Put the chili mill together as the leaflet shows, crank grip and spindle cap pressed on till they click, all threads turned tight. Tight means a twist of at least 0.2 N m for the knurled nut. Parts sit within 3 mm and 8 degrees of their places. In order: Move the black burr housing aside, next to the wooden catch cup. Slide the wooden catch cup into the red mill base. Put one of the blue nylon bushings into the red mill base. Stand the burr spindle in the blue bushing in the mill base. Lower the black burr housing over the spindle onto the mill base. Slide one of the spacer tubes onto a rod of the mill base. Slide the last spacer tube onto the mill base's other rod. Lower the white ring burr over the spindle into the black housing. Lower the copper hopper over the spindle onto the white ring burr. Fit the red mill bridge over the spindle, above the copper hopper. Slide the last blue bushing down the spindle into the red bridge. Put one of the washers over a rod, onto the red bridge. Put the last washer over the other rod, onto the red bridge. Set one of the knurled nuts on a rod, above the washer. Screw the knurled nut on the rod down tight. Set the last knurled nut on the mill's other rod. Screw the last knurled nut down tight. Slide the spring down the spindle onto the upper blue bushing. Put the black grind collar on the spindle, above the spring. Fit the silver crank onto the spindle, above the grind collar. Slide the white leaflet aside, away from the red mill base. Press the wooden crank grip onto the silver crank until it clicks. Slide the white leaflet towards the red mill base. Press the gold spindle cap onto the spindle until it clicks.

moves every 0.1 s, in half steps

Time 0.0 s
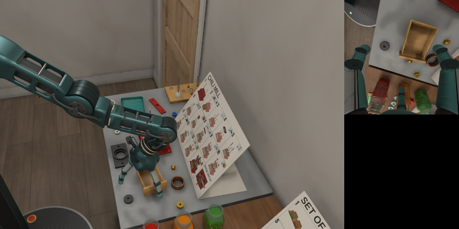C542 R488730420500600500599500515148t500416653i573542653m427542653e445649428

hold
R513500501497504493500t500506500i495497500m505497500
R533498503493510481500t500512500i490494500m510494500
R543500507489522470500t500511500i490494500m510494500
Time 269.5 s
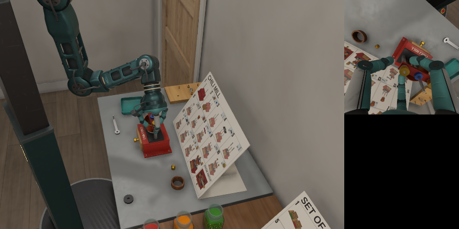C542 R495716472500600500471500596045t500470652i526515652m471516653e429680491

R540500526t500499500
R518498549m501500500
R494498558
R474500550i491495498
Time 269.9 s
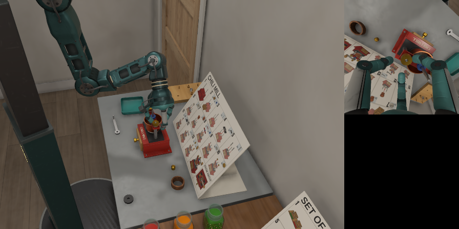C542 R499715479500600500471500596046t500470652i529517653m474515653e433680492

R456502521i496498499
R452500490i499500500
R451502465t500506499
R465500453t500510498
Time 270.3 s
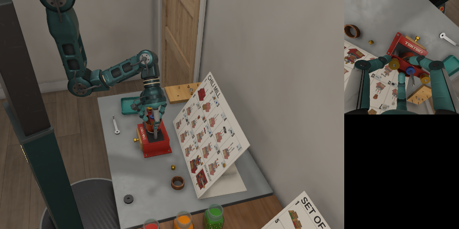C542 R491716479500600500471500596045t500467653i526515652m474515653e424681492

R500498453t500505499
R531500463t500501500
R555500477t500499500
R561502497m508496498
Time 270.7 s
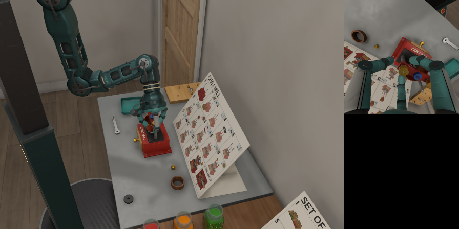C542 R495715472500600500471500596045t500471652i526515652m471517653e428680491

R543502524t500499500
R518498547m501500500
R494498558
R472500551i490494497
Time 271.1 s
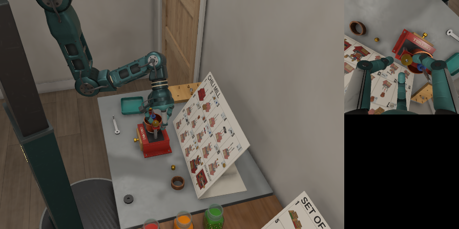C542 R499715479500600500471500596045t500470652i529517653m474515653e433680492

R457502522i496498499
R452500490i499500500
R450502463t500506499
R463502452t500509498
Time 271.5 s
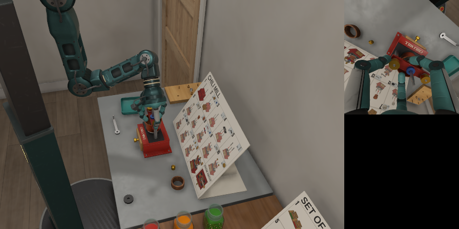C542 R492716479500600500471500596045t500467653i526515652m474515653e424681492

R498498454
R531500463t500501500
R556500479t500499500m506497498
R559502499m508495497
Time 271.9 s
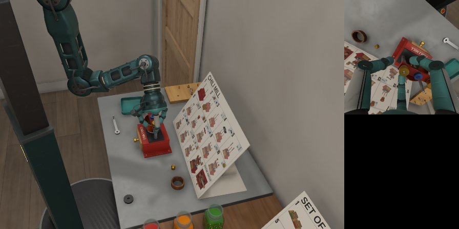C542 R495715472500600500471500596045t500471652i526515652m471517653e429680491

R541500525t500499500m503498499
R518498547i499499500
R494498558i493496498
R476500550i490494497m499500500
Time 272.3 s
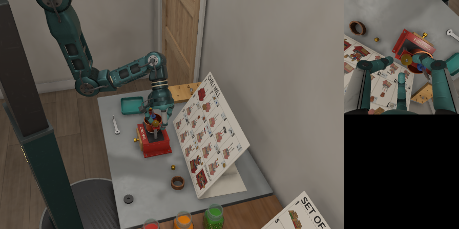C542 R499715479500600500471500596046t500470652i529517653m474515652e433680492

R466502513i496498499
R468500478
R479502467i501501501
R497500474t500504499
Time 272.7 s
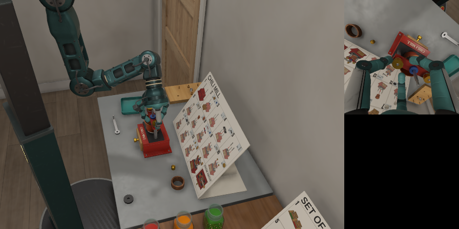C542 R494716478500600500471500596044t500469652i526515652m474515652e427681492

R506498487t500501500
hold
hold
hold
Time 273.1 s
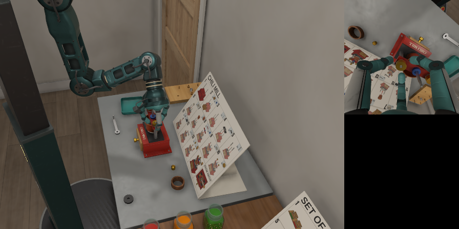C542 R495716477500600500471500596044t500470652i526515653m474515652e428680492

R500500500
hold
hold
hold
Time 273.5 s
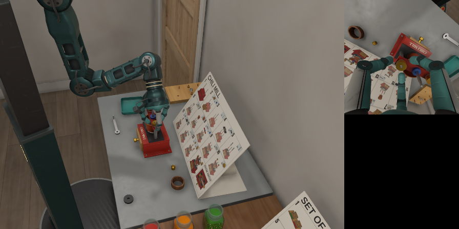C542 R495715477500600500472500596044t500470652i526515653m474515652e428680492

hold
hold
R499500498t500502500i497498500m502499500
Rt500505500i495497500m504498500
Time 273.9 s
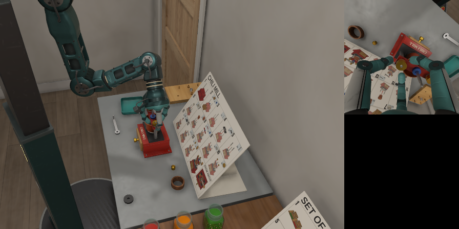C542 R495716477500600500472500596043t500470652i526515653m474515652e428680492

R500502500
Rt500501500i498499499m501500500
Rt500504499i494497498m505497499
Rt500501500i499500500m501499500
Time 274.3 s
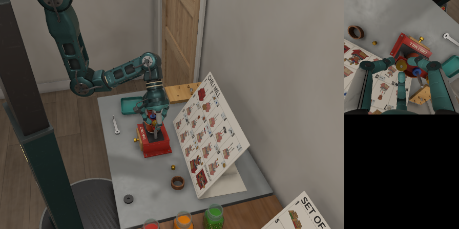C542 R495716477500600500472500596034t500474652i521512652m477513652e428680492

R500500500500494500500t500503499i497498499m503498499
R500500500500462500500t500499501i502501501m500500501
R497500499500428500500
R497500499500412500500
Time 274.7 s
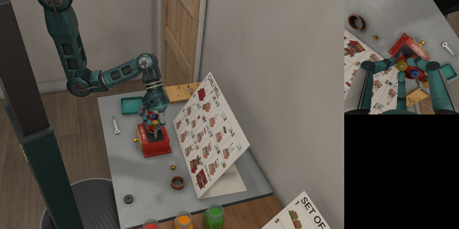C542 R495716477499600500447499585032t500475652i520512652m479512652e424681491

R500498500499416498500
R500498500499448498500
R500500500499482498500
hold
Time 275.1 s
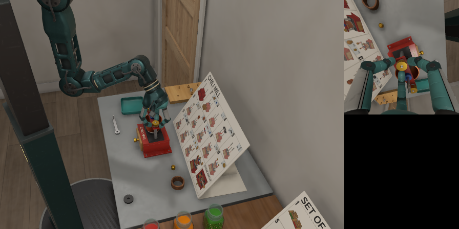C542 R495716477500600500418500557032t500475653i521512653m479512653e419681492

hold
Rt500504500i497499500m503498500
Rt500506500i496497500m505497500
Rt500506500m505497500
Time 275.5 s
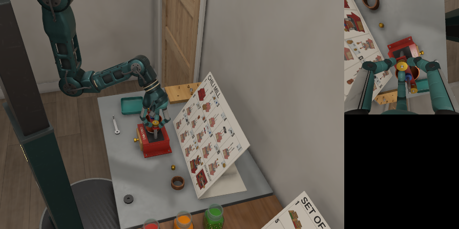C542 R495716477500600500418500557027t500478653i519511653m481511653e419681492

Rt500506500i495497500m505497500
Rt500501500i500500499m505497500
R500500500t500503499i498499499m502499499
Rt500512495i486492493m513493493
Rt500519490i477487487m521488486
